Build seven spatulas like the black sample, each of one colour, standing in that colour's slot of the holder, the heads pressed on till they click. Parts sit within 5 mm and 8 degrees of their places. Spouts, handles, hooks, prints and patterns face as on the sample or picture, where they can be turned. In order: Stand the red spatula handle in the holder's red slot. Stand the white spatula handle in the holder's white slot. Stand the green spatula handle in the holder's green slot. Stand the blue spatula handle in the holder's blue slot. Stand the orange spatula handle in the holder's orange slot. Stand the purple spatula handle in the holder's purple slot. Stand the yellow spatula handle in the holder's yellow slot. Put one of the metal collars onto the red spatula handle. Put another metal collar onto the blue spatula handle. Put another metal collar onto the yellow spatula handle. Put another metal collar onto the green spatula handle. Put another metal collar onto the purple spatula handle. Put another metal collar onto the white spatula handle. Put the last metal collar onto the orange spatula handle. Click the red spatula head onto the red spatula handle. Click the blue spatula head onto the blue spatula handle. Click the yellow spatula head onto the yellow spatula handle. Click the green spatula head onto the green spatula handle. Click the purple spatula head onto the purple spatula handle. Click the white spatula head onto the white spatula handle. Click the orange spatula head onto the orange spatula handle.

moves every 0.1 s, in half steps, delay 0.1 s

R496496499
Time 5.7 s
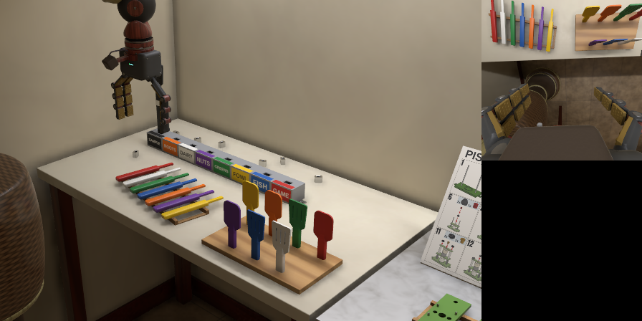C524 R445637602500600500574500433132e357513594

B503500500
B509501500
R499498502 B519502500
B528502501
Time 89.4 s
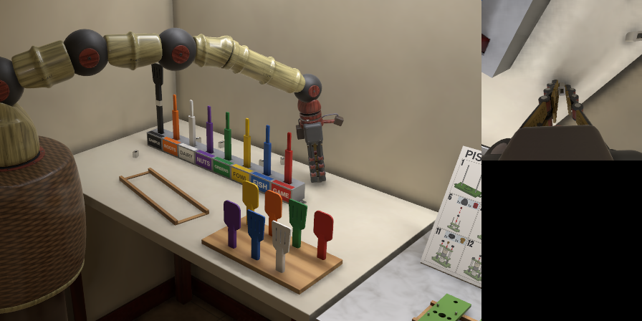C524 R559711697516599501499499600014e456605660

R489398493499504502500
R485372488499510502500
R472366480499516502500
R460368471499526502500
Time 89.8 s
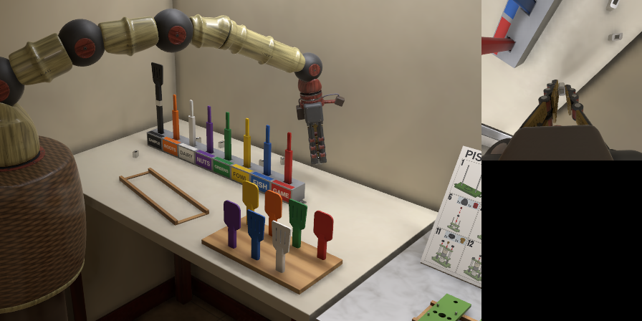C524 R558694696515599500502499600014e454592659

R449376459499536502500
R436390447499548504500
R424404438499556504500
R420424435498560501500
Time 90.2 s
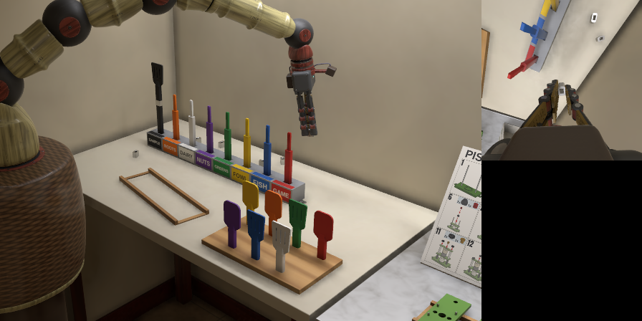C524 R548670688515599497526499597014e445567654

R424442438498556501500
R439464450498544501500
R458478464498532501500
R475490479498520501500
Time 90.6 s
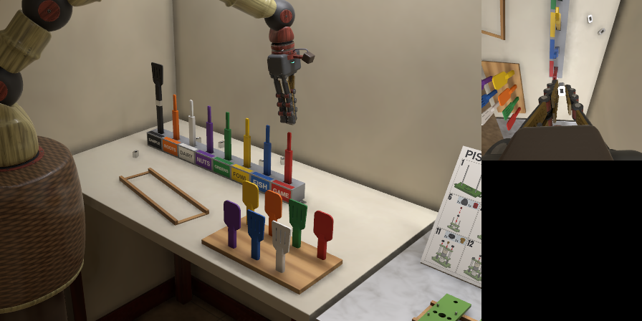C524 R534657676513599492560498580014e434549648

R486494490499510502500
R491494495499504502500
hold
hold
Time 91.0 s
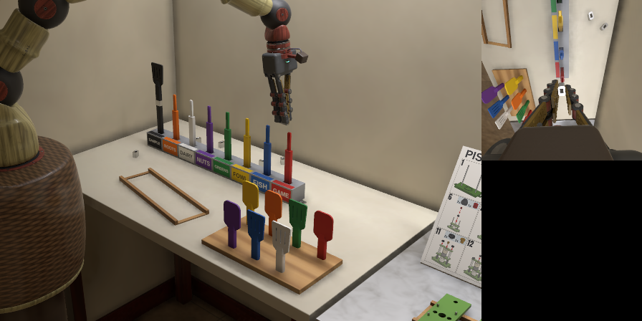C524 R531657673511599490567500574014e432547647

hold
R505506495
R513518491501498498500
R515528490
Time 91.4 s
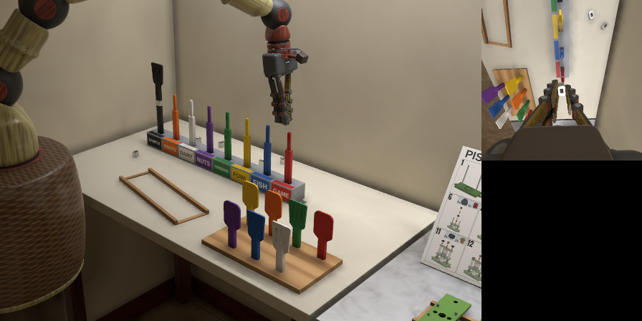C524 R531658672511599490567500574014e432547647

R510530492
R504532495
R497540497
R494550498
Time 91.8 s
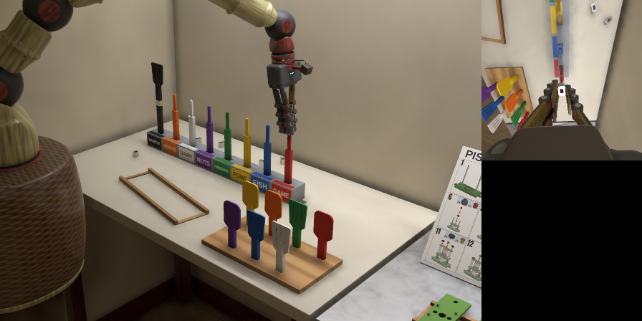C524 R534665671511599490567500575014e436551647

R496556499
R496544499
R498526499499500498514
R496506499
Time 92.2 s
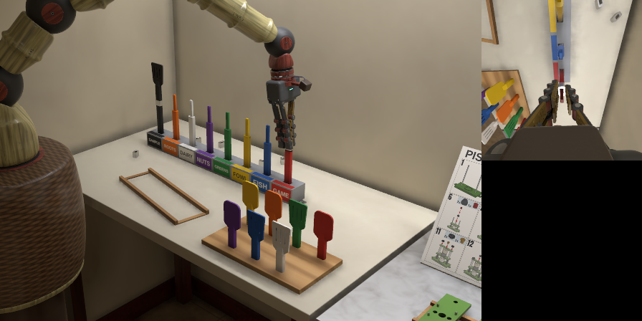C524 R534676671512599490567500575014e439557648

hold
hold
hold
hold
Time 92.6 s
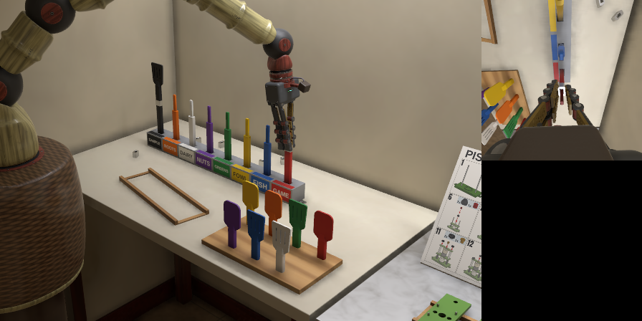C524 R534676671512599490567500575021e439557648

R498496501
hold
hold
hold
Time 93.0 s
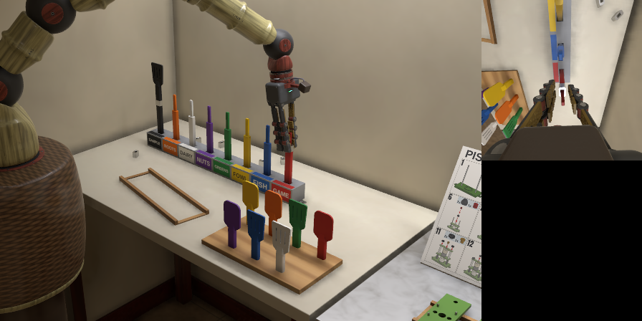C524 R534677671512599490567500575028e439557648

hold
hold
R498496499
hold
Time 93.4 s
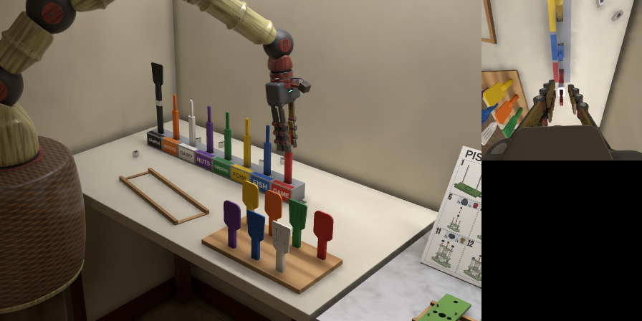C524 R534677671512599490567500575028e439557648

hold
hold
hold
hold
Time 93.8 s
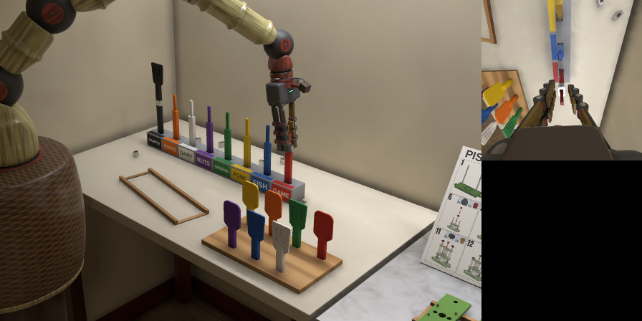C524 R534677671512599490567500575028e439557648

hold
hold
hold
hold
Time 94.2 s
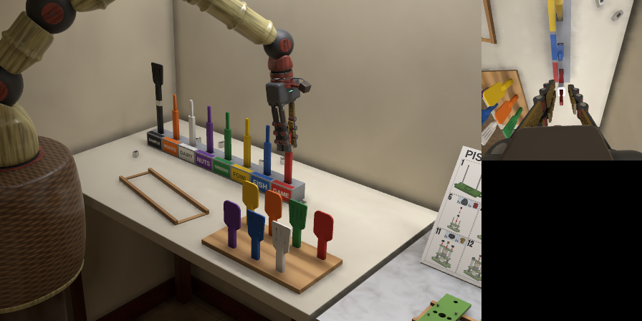C524 R534677671512599490567500575028e439557648

hold
hold
hold
R498480499
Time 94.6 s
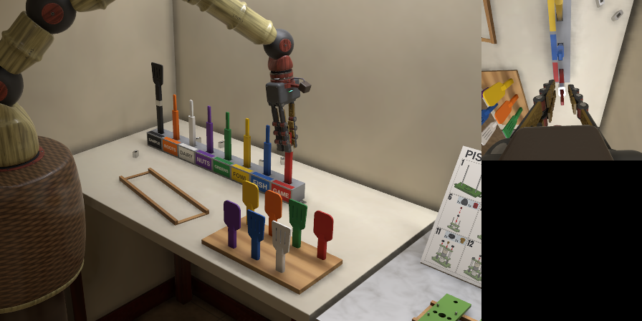C524 R534677671512599490567500575028e439557648

R498460499
R498428501
R497410503502500501500
R503414519504504501500
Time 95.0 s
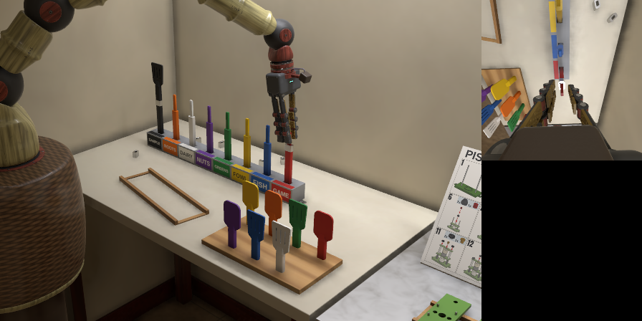C524 R534667671512599490566499575028e437554648

R508442538506510502500
R515494566510518503500
R522532589514524504500
R523560606515530504500
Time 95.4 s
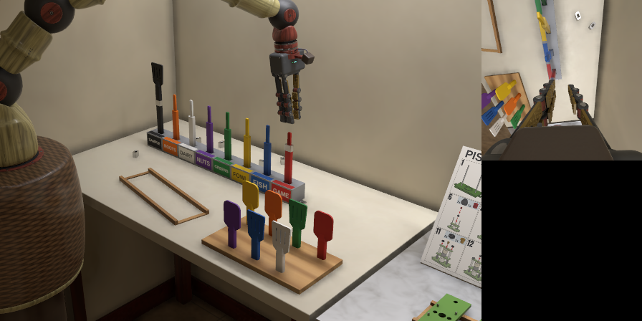C524 R537661684510599495575496567028e439556652

R524566612517532505500
R515574614521534506500
R506580609523538506500
R489590603525540509500
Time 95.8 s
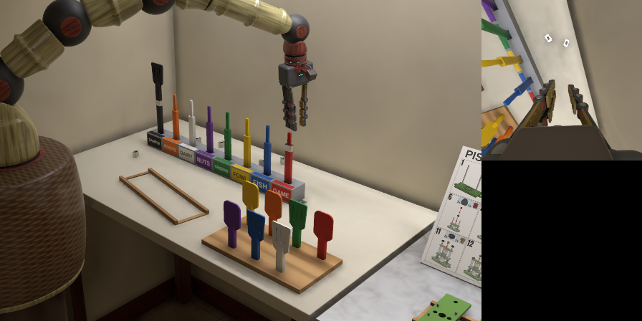C524 R542674704506600505587493549028e445571659

R479594594526542511500
R468594580525542513500
R463586567524538513500
R467566547518528511500
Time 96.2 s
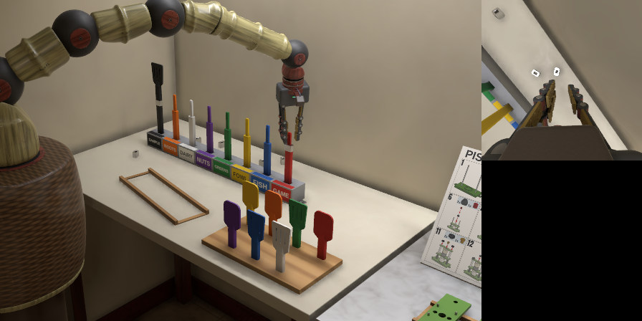C524 R538693722500598520598496521028e449587665

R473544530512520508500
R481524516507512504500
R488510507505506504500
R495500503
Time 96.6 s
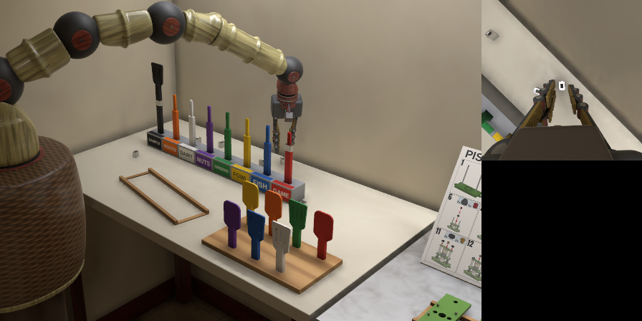C524 R534702729498596527600500508028e449592667

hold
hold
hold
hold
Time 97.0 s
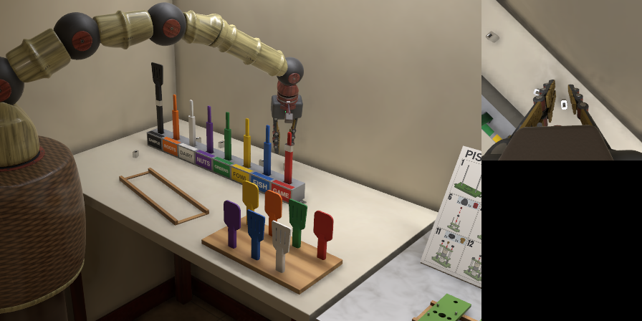C524 R534703729497596528600500508028e449592667

R495496495494500498500
R497498487488498499500
R500500475476496498500
R503504468468496497500
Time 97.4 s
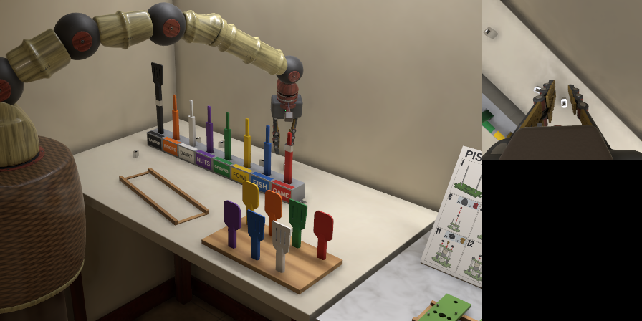C524 R534703726498598520600500509028e449594668

R502502469468498495500
R500500475474500495500
R498498483485500496500
R498498491490500497500
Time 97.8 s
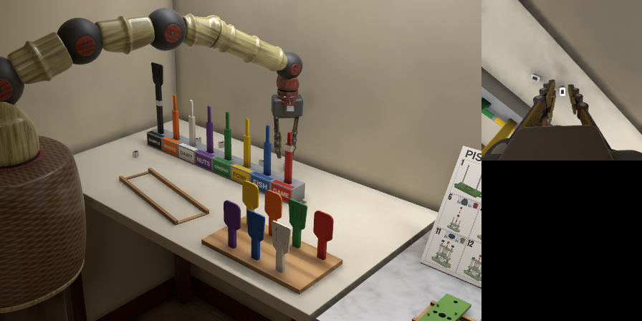C524 R535704721500600502600500510028e449597672

R497496495
hold
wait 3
R494496498
hold
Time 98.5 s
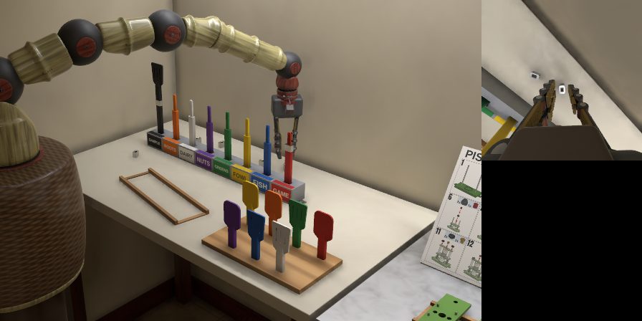C524 R535704721500600500600500510028e449598673

R494496498
hold
hold
R498502491
R498512483
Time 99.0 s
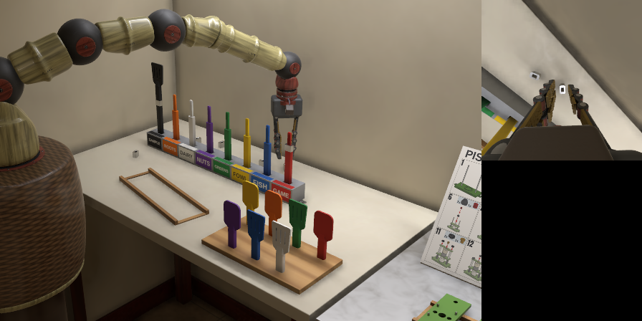C524 R535704721500600500600500510028e448598673

R499524479500502500500
R498530483
R499532489
R497528495
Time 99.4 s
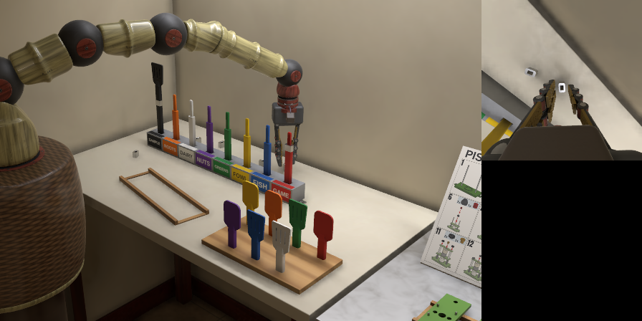C524 R536711717500600500600500509028e450601671

R496516499
R496504501
hold
R494498498
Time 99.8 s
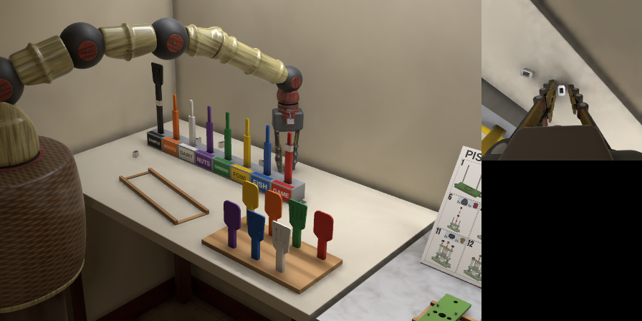C524 R536714717500600500600500509028e450603671

R496496499500500500472
hold
R496496499
hold
hold
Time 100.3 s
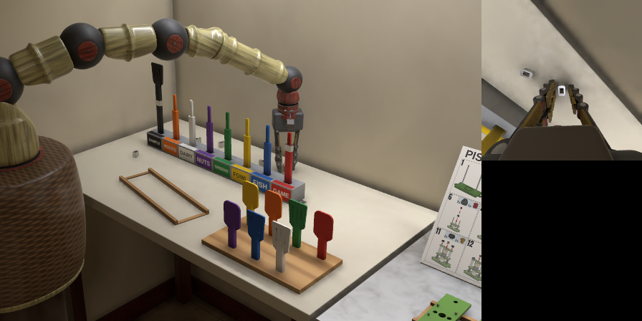C524 R536714717500600500600500509028e450604671

hold
hold
hold
hold
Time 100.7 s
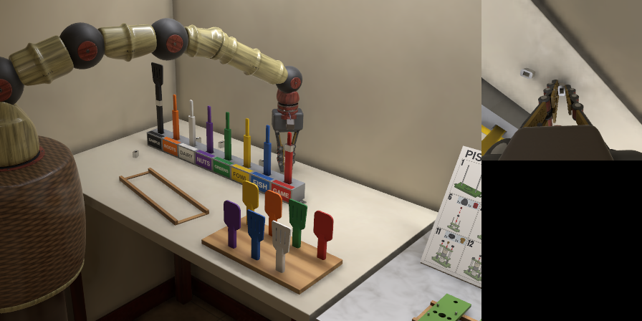C524 R536714717500600500600500509014e450604671

hold
hold
hold
R496480499
R496460499
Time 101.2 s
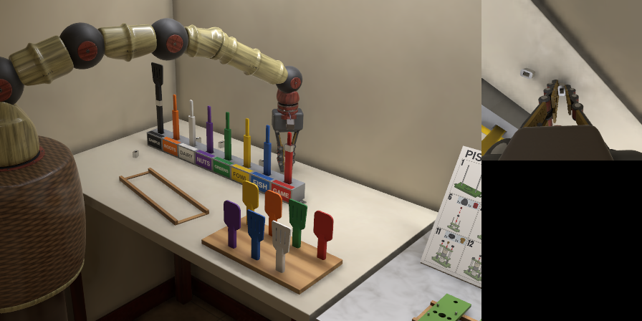C524 R536714717500600500600500509014e450604671

R497424497501498498500
R492396492500496500500
R488372484500490500500
R482366474499484502500
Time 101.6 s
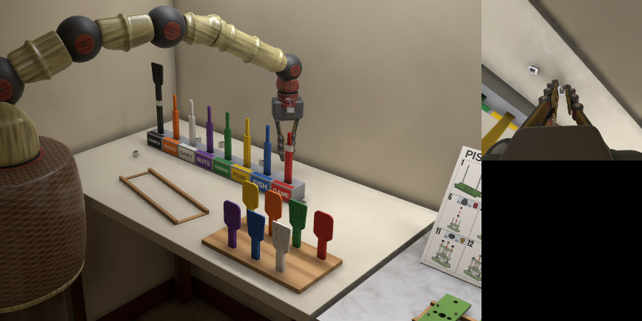C524 R536701717501600500599499510014e448593670

R473368462499474502500
R467376447499464502500
R457388430499454502500
R448402417499446502500
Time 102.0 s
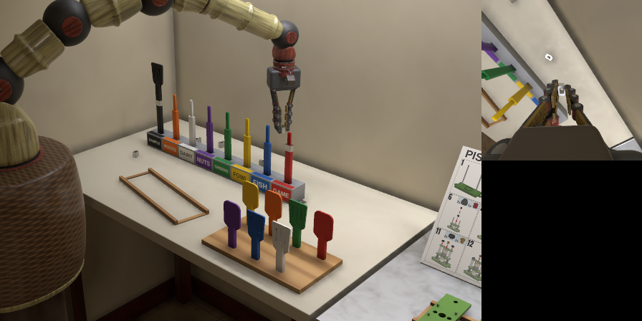C524 R531676710501600501596499527014e442570664

R444422414499442502500
R448440417498444501500
R460462435497456503500
R471478455498468501500
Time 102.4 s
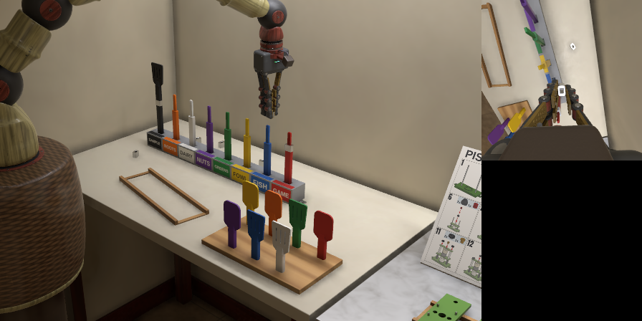C524 R521659693501600501579498562014e431549653

R482490474498480501500
R489492487
R493494494499496502500
hold
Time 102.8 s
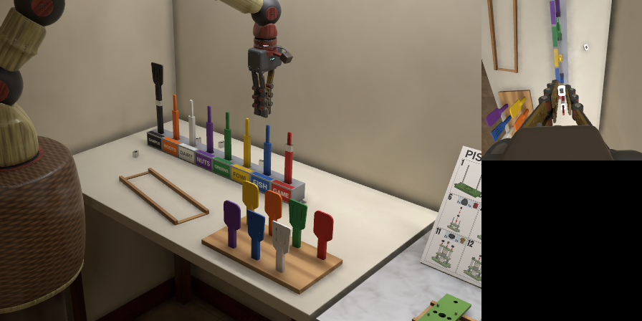C524 R517657686500600500568500573014e428545650

R497496497
hold
hold
R503504497501500498500
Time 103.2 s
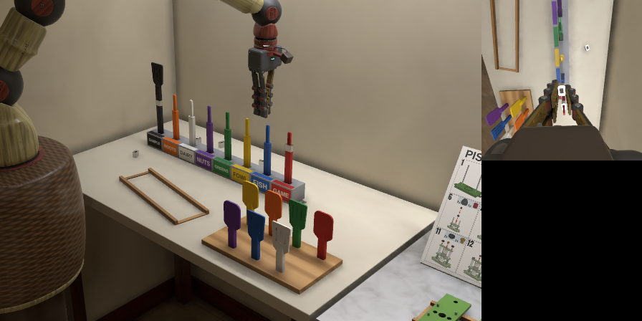C524 R517657686499600500567500574014e428544650

R508514492
R511524489
R511526489499500498500
R506526493
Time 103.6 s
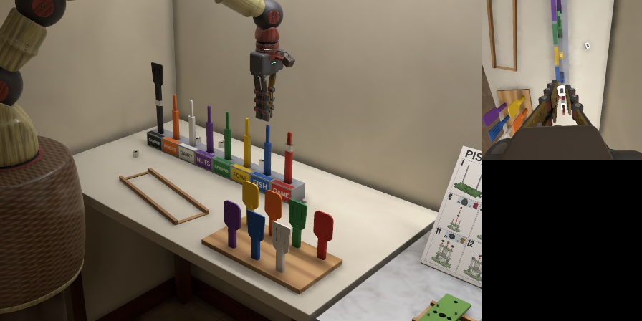C524 R519661684500600500567500574014e431547649

R501524498
R496530501
R496542499
R496550499
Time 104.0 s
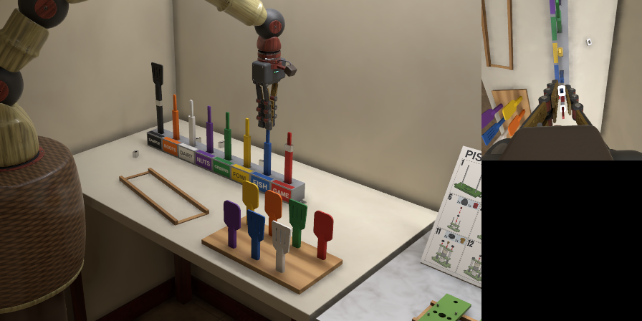C524 R520667684501600500567500574014e433550650

R496548499
R496532499
R496516499500500500514
hold
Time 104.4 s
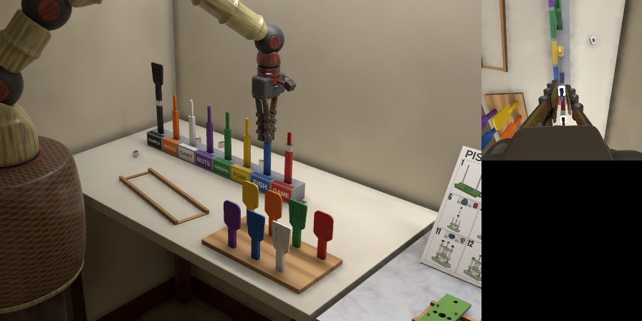C524 R520676684501600500567500574014e435554651

hold
hold
hold
R498498501
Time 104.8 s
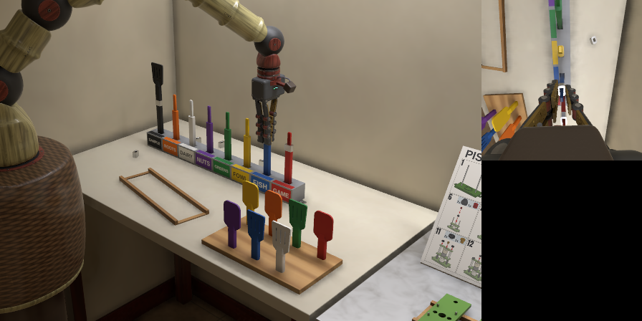C524 R520677684501600500567500574016e435554651

hold
hold
hold
hold
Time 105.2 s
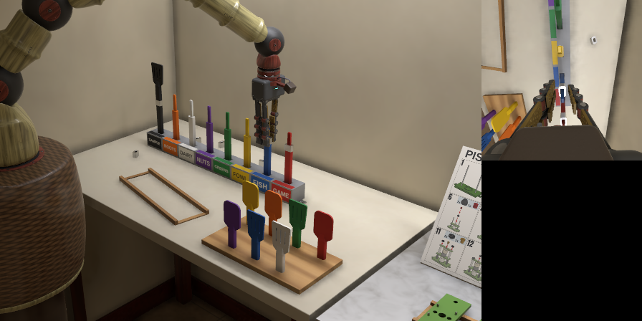C524 R520677684500600500567500574028e435554651

hold
hold
R498496499
hold
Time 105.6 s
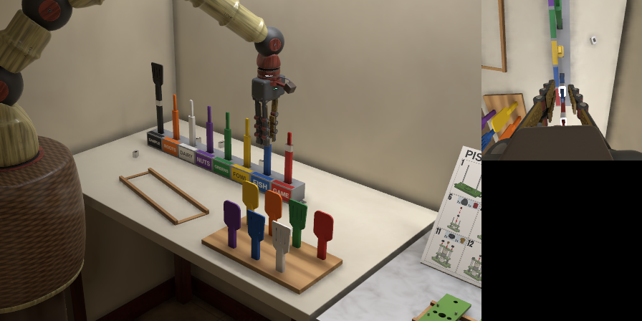C524 R520677684500600500567500574028e435554651

hold
hold
hold
R498482499
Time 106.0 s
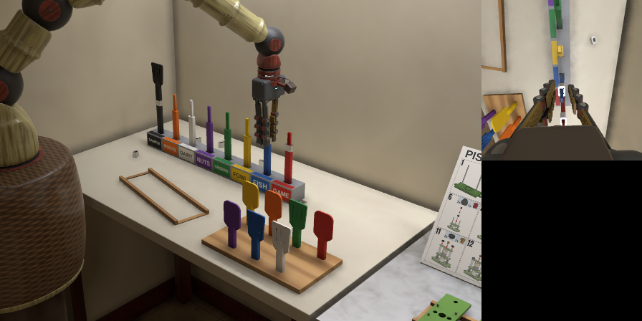C524 R520677684500600500567500574028e435554651

R498462499
R498430501
R495410503
R495410519500496500500
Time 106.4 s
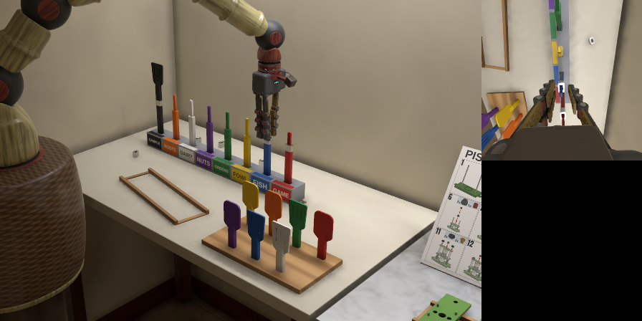C524 R520668684501600500567500574028e432549650

R493432540500490500500
R495470573500480500500
R492504597499474502500
R488532615499470502500
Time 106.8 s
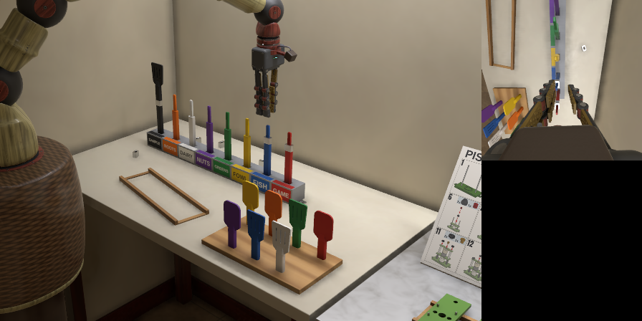C524 R519657694501600500560500580028e431550656

R488544619502468501500
R487564608502470501500
R488584590502474501500
R491606564502482499500
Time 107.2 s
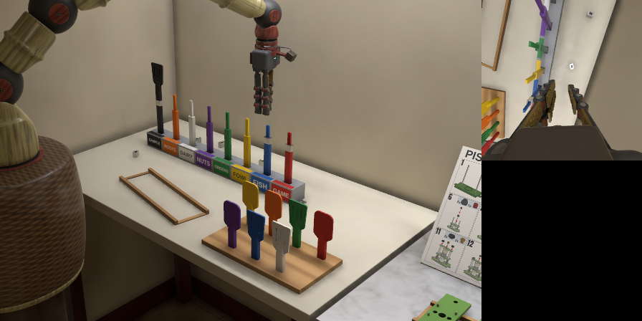C524 R518669718499600499542501591028e435563669

R493618540502490499500
R493618517
R495608503502498499500
R497582497
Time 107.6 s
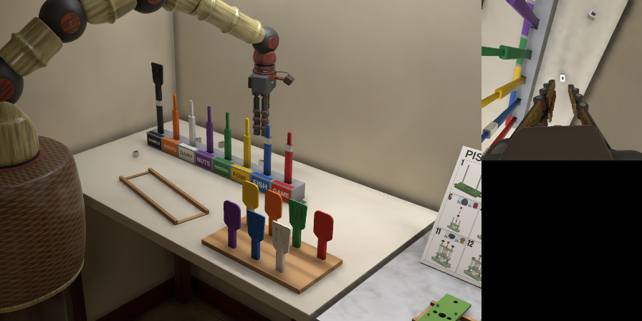C524 R517692726499600499535501594028e439578675

R497558495
R499528498
R497514497
R498502499
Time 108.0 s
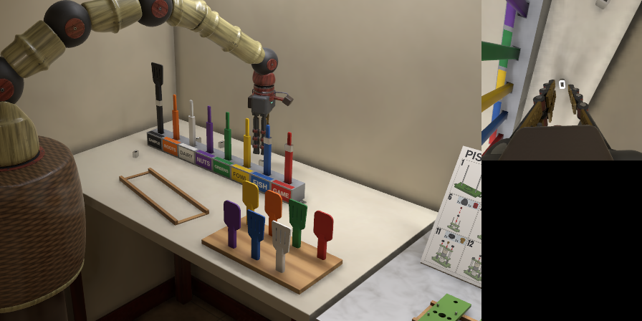C524 R517704725499600500535500594028e440583675

hold
hold
hold
R500510500
R502526501500498500500
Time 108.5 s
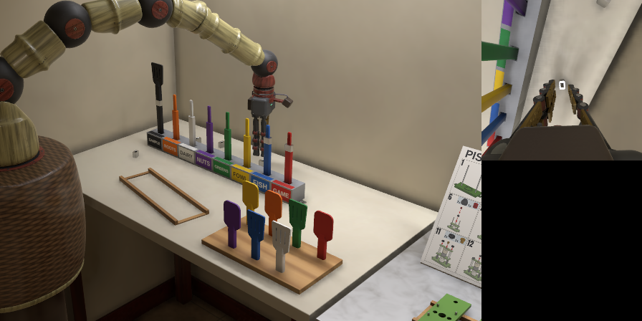C524 R517704725500600500535500594028e440583675

R501540498
R499540498
R496528499
R496514499
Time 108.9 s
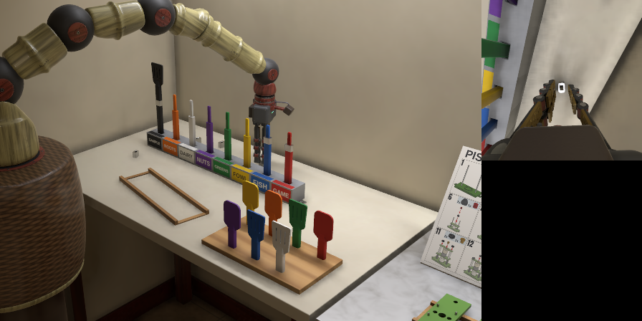C524 R518712725499600500534500594028e442589676

hold
R496498499
R496498499501500498472
hold
